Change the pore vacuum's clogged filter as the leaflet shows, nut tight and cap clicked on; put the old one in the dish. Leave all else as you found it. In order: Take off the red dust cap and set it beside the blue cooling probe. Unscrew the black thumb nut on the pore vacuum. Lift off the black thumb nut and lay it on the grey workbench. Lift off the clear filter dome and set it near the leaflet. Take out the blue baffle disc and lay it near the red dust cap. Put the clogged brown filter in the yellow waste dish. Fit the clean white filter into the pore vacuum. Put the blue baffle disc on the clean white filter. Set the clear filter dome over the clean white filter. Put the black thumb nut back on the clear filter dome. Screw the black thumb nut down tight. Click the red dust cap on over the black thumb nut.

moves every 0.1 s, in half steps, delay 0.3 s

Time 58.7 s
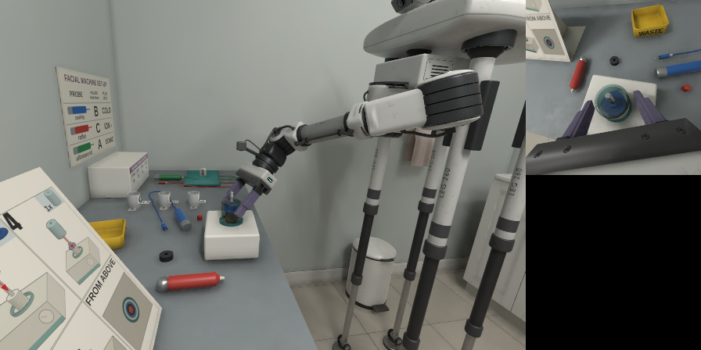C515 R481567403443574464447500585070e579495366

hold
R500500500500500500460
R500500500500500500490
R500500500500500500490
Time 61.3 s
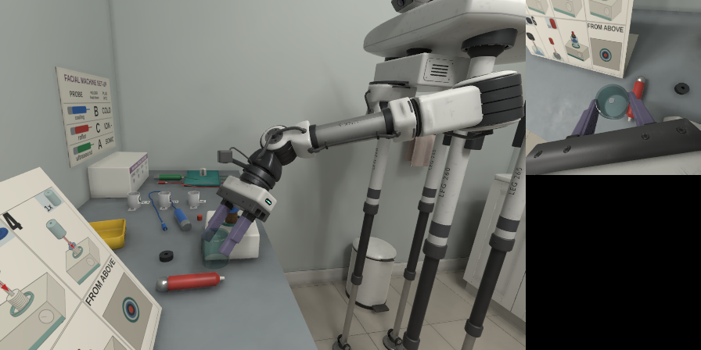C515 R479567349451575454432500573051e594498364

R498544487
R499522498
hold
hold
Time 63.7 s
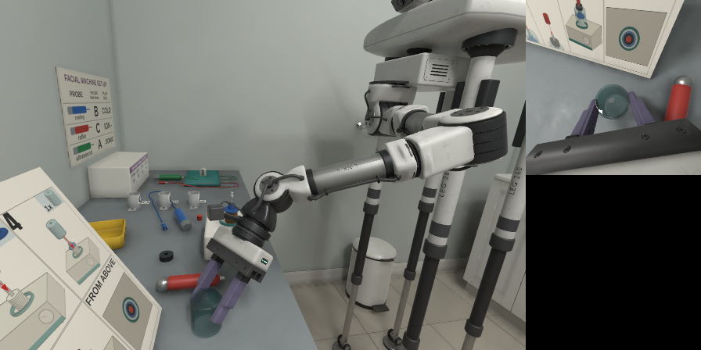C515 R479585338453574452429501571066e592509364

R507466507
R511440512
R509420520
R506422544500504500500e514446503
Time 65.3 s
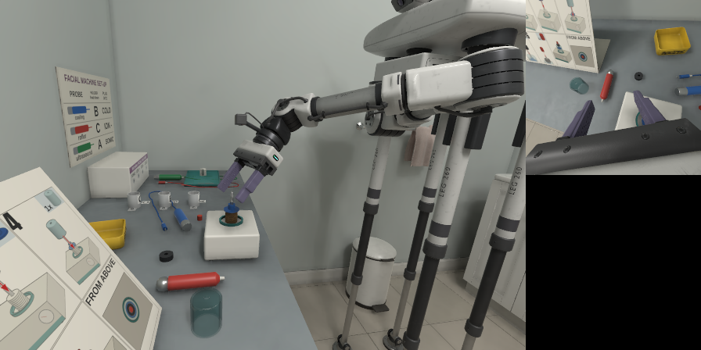C515 R483547388445574461442500582070e591484367

R499520527
R498522508
R499510503
hold
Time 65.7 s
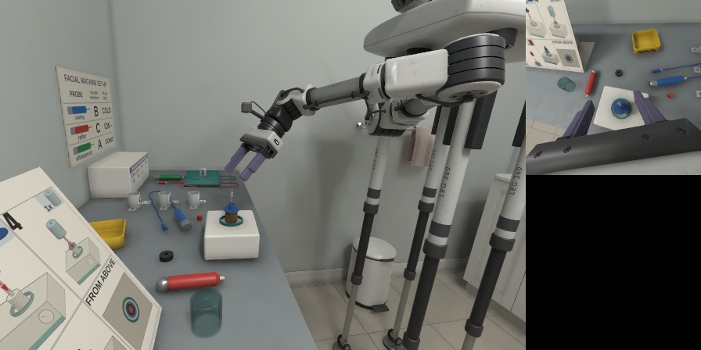C515 R483545404443574464446500584070e584482368

hold
hold
hold
hold
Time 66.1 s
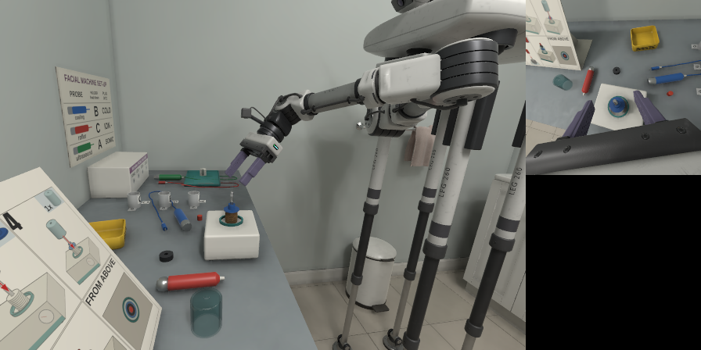C515 R483547404443574464446500584070e583483367

R491514494500502500470
R484530487
R486548490
R493560497
R498554501
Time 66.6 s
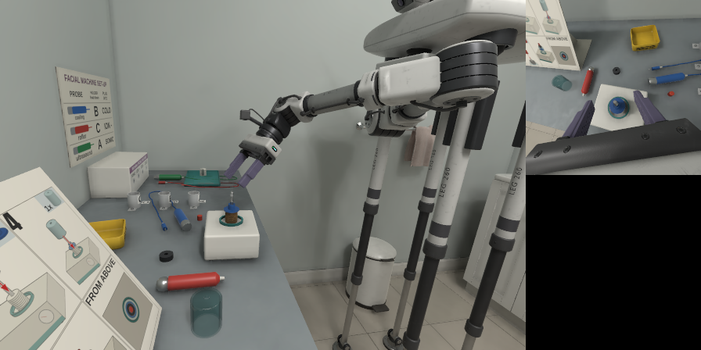C515 R481550403443574464447500585064e583485367

R500542500
R502528499
R500518500
hold
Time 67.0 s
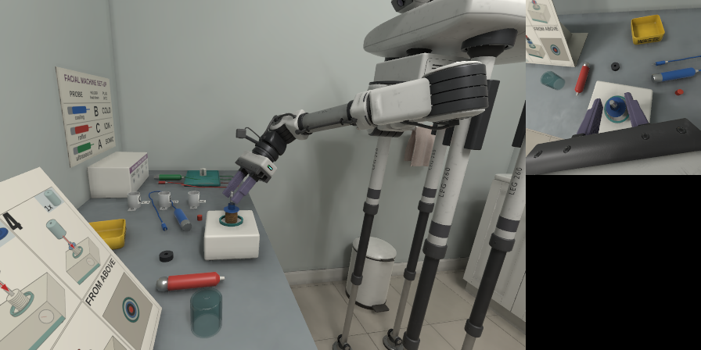C515 R481561403443574464447500585040e580493366

hold
hold
R501500502500500500460
hold
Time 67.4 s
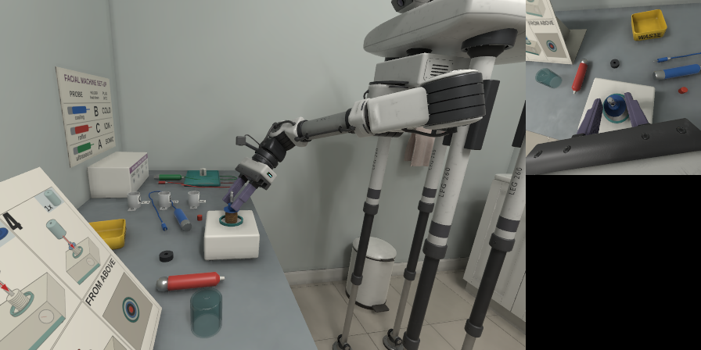C515 R481564403443574464447500585040e580495366

R500500500
hold
hold
hold
R500494500
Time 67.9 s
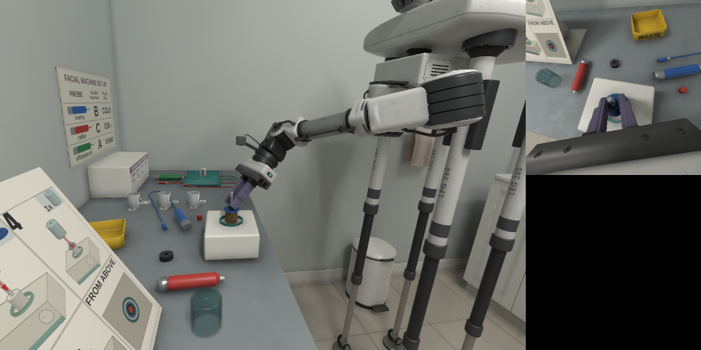C515 R481564403443574464447500585017e580495366

R500482500501500497500e499478503
R500466500e502470503
R500448500e509462506
R501438504e510458508
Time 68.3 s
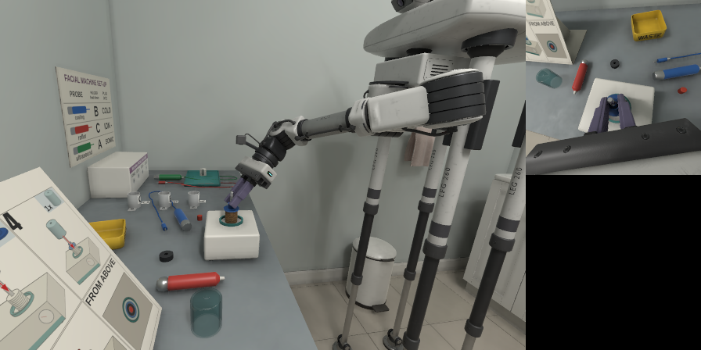C515 R481562403443574464447500585017e580493366

R500434510
R494462531
R488514557
R482552573
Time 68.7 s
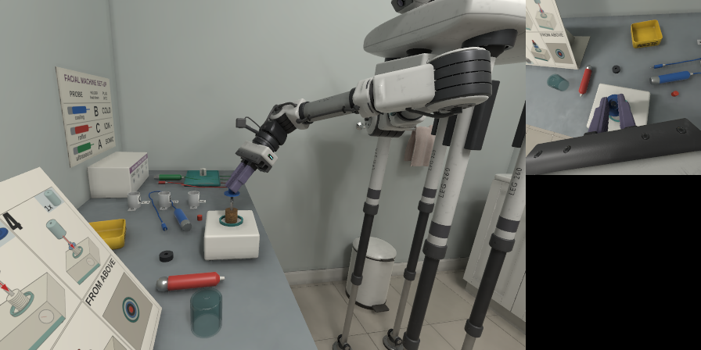C515 R481549403444575465447500585017e581484367

R481564578
R482564577
R484564576
R484566576e412544538
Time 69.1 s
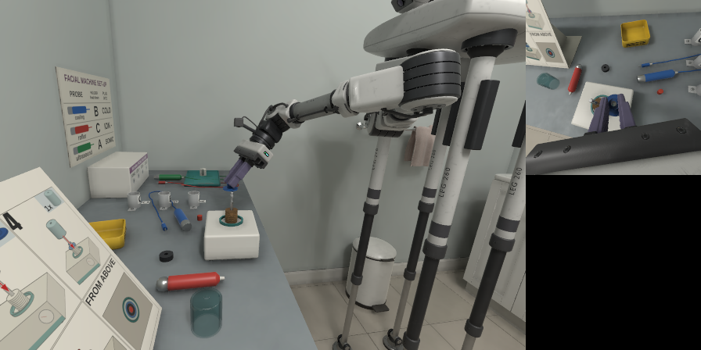C515 R477557418444575465447500585017e565490370

R484566576
R486568568
R490574553
R494566533
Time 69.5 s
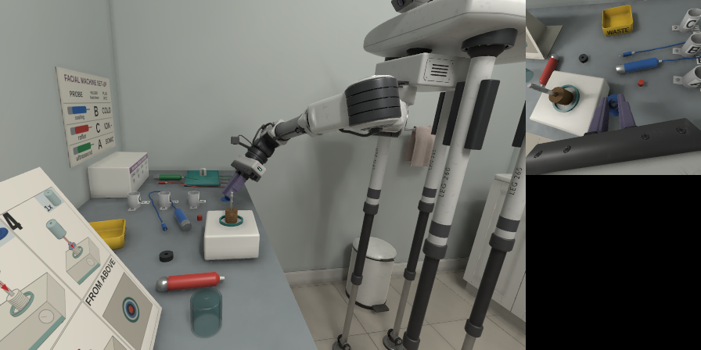C515 R474571435444575464447500585017e546500378

R497550517
R499530506
hold
hold
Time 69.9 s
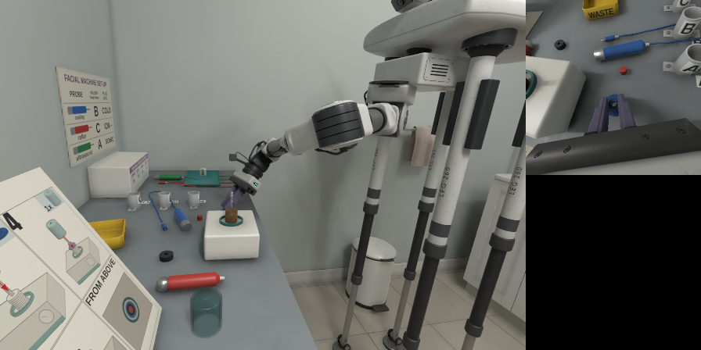C515 R472585443444575464447500585017e538511385

hold
R502502499
R500508500
R500510500
R500510500
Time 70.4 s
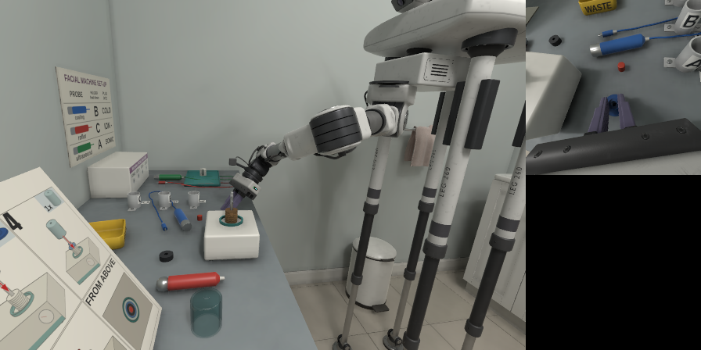C515 R472587443444575465447500585017e538512385

R500508500
R500506500
R500504500
R500504500
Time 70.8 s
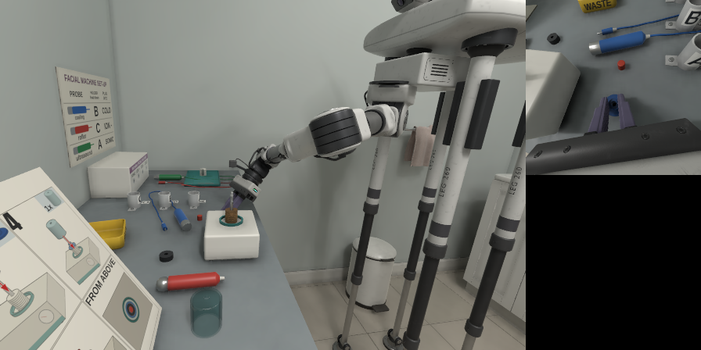C515 R472589443444575465447500585017e537513385

R500508500
R500500500
hold
hold
hold
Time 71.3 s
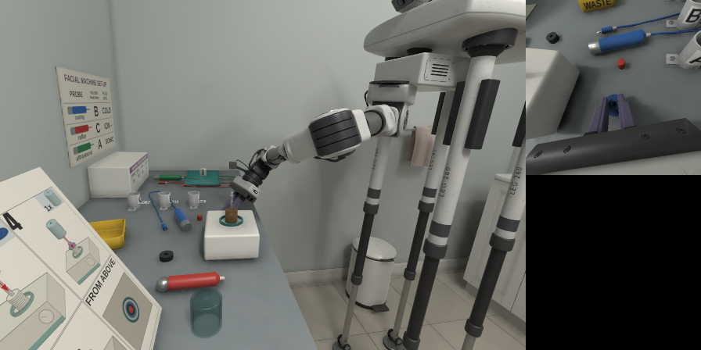C515 R472589443443574464447500585017e537514385

hold
hold
R500500500500500500533
hold
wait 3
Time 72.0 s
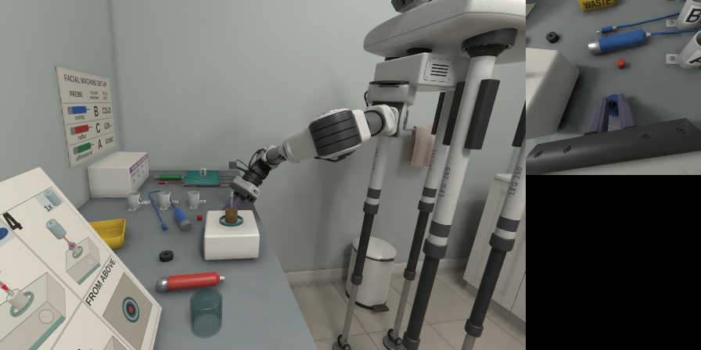C515 R472589443444575465447500585017e537514385

hold
R503492501
R507472503
R511448498
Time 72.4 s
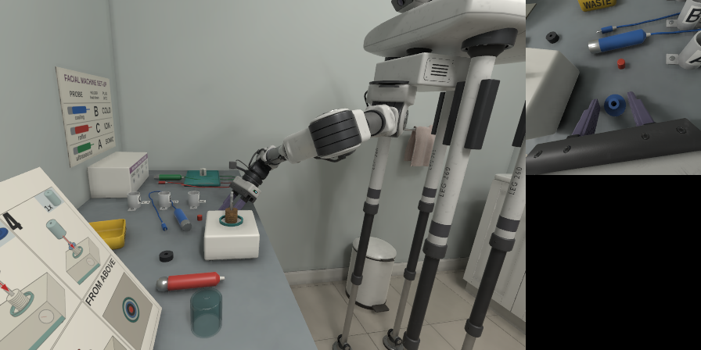C515 R472589443444575465447500585050e537514385

R511426481
R511416459
R515420437498500501500
R519426424e582436454
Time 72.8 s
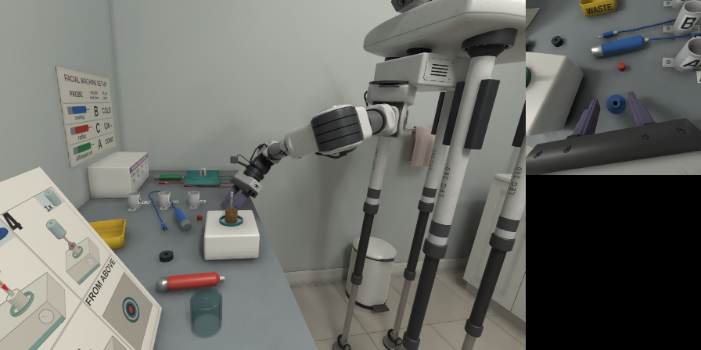C515 R474581443444575465447500585050e540508382

R519428422e588436462
R519426422e592442469
R520426423e597448473
R519430424e596456478
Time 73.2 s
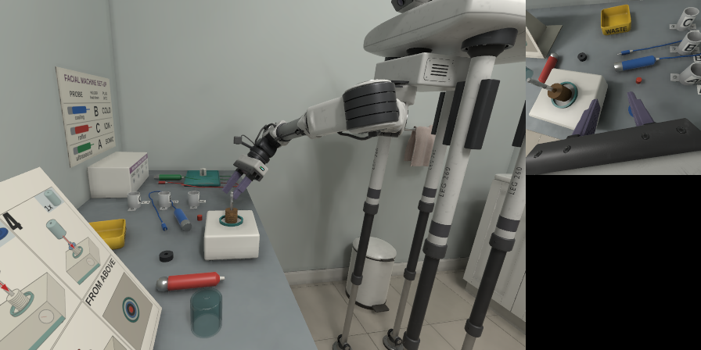C515 R477564428443574464447500585050e557494373

R517436426e592462486
R515458437e575474493
R510498462
R503520483
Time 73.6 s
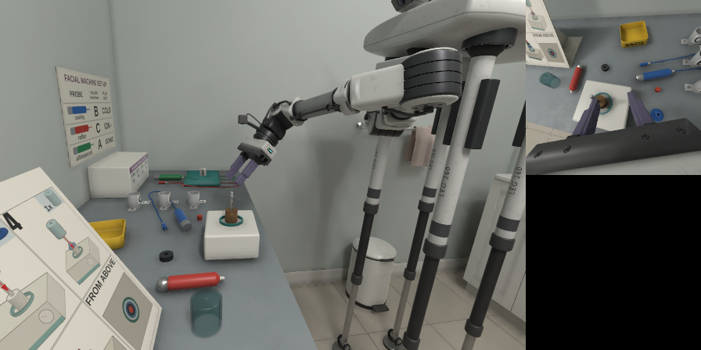C515 R481548412443574464447500585050e579484368

hold
hold
R500500500
hold
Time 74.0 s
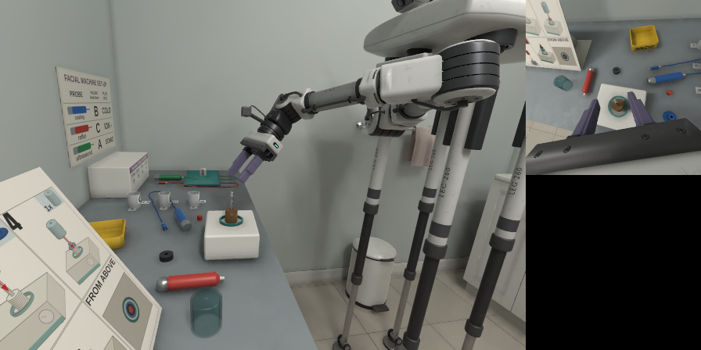C515 R483547404443574464447500585050e584484367

hold
hold
hold
R491512494501498502500
R483526490
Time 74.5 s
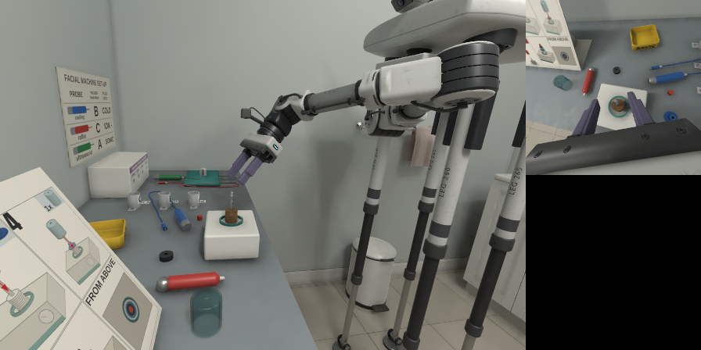C515 R483547404443574464447500585050e584484367

R487546492
R493560497
R497566499
R500564500
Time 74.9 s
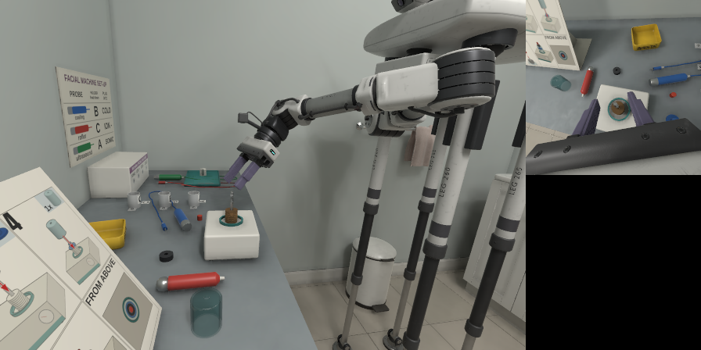C515 R481553403443574464446500584050e582488366

R501552502e489528498
R501538502
R500524500
R499516498
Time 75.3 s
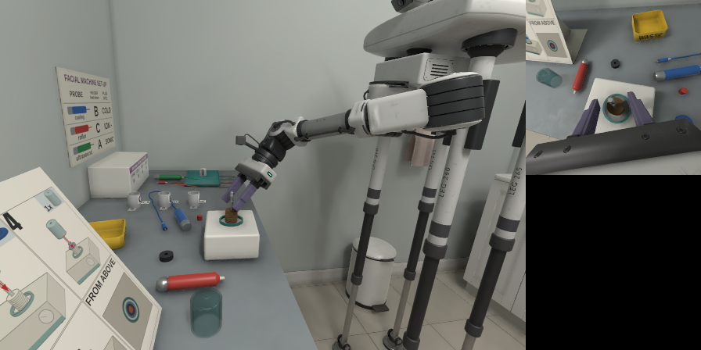C515 R481566403443574464446500584050e579497366

hold
hold
hold
R500500500500500500460
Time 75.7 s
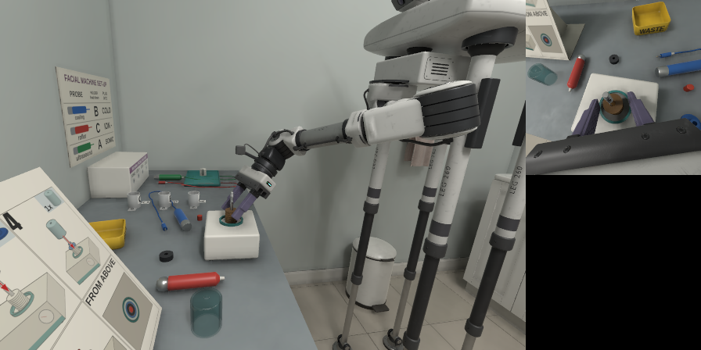C515 R481570403443574464446500584050e578499365

R500500500500500500460
R500500500500500500460
hold
R500500500500500500460
hold
R500492500
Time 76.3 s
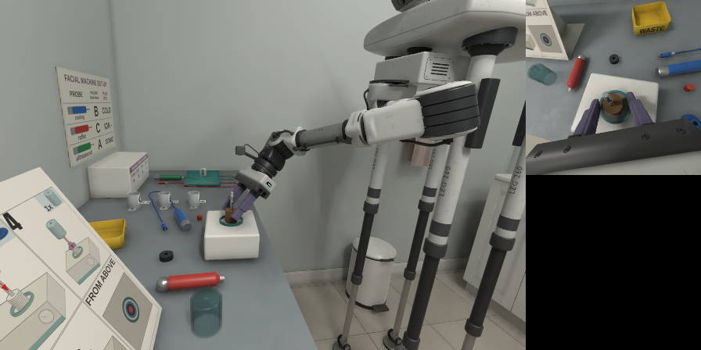C515 R481570403443574464446500584033e578499365

R500478500
R501460502
R501442502
R500432500500502500500e513450505
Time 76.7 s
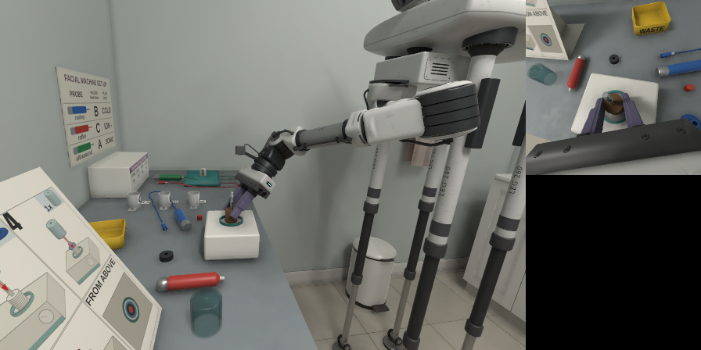C515 R481569403443574464446500584031e579498365

R500430500e514448507
R493430500e507452510
R477432499e493460512
R447456497500498500500
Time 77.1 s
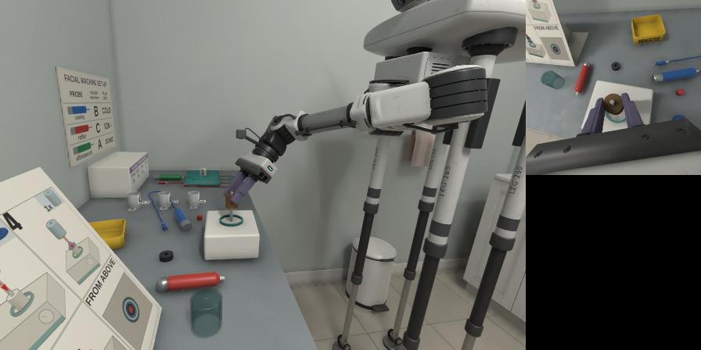C515 R481556403443574464447500585031e581489366

R417498496
R397526495
R395532494500498500500
R395532494
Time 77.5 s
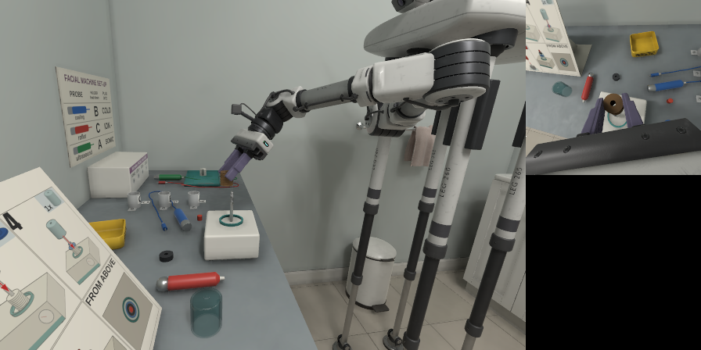C515 R473544402443574464446500584031e574485369

R395534494499498503500
R393534492499498503500e417532537
R393534492e420528542
R395534494498498501500
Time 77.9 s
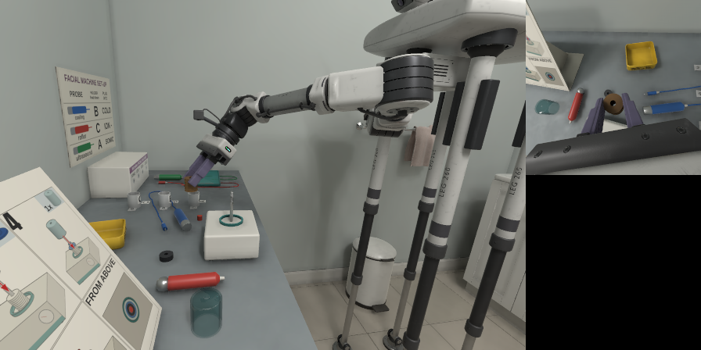C515 R449551401444574463445500583031e555492374

R395534494
R395536494500498500500
R395536494501498502500
R399538494
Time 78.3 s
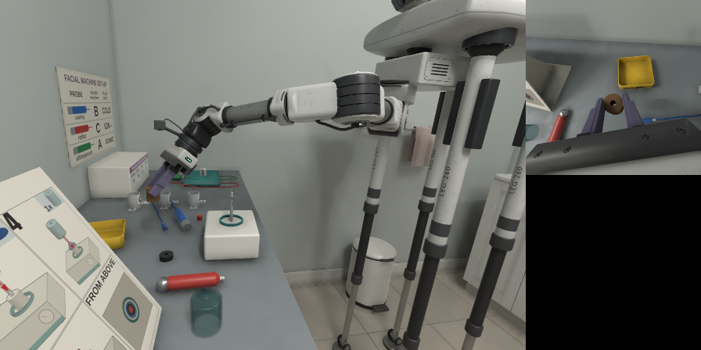C515 R426558400445574462443500582031e537499385

R407542495498498501500
R432546496
R464544497
R488532496
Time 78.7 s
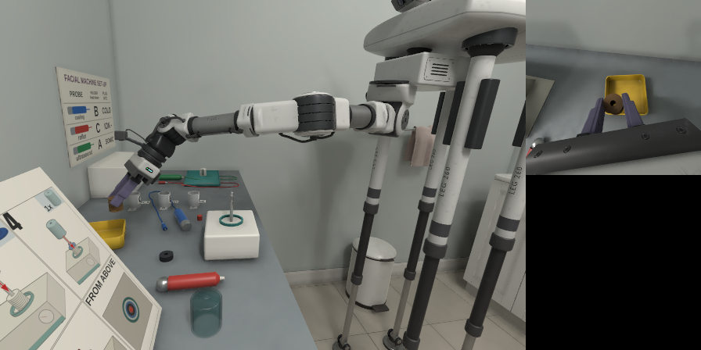C515 R404566398445574462442500582031e521509403

hold
R502504499
hold
R500502500
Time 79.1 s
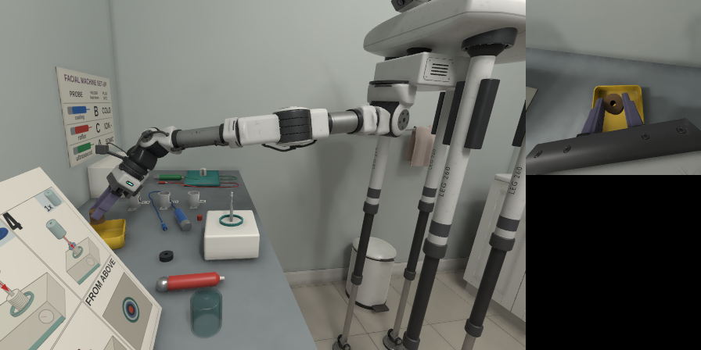C515 R397574398445574461442500581031e517513409

R500508500
R501518502
R501530502
R501540502
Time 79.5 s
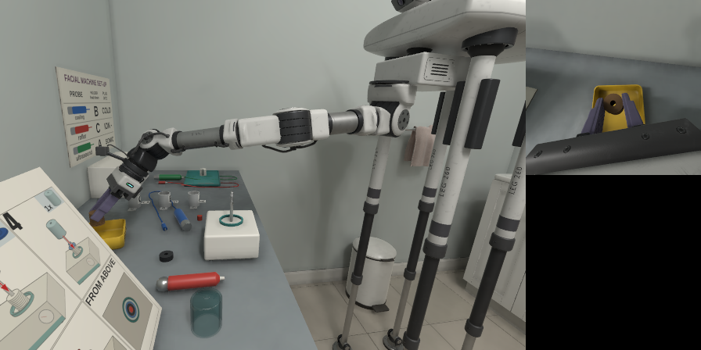C515 R397574398445574461442500581031e517514409

R500540500
R500532500
R500518500
hold
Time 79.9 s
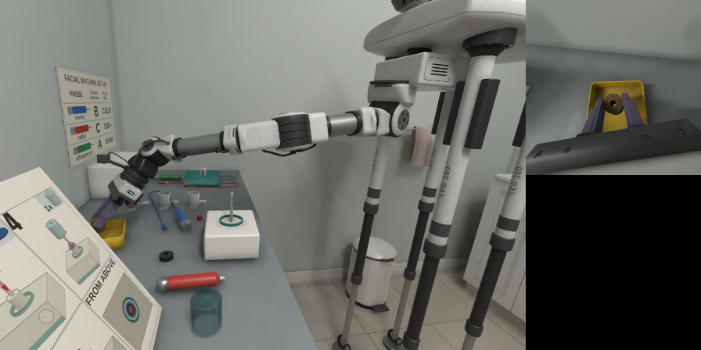C515 R397581398445574461442500581031e517518411

hold
hold
R500502500
R500506500
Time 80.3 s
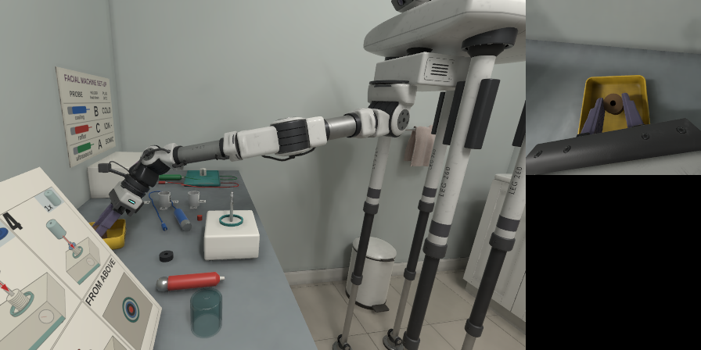C515 R397585398445574461442500581031e517519412

R500510500
R500508500
R500506500
R500506500
R500500500
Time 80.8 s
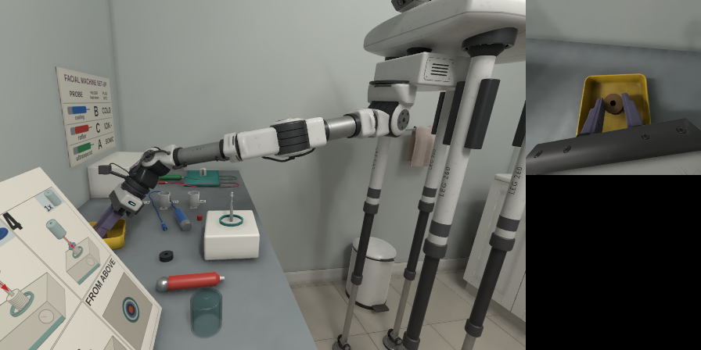C515 R397586398445574461442500581031e516520412

hold
hold
hold
hold
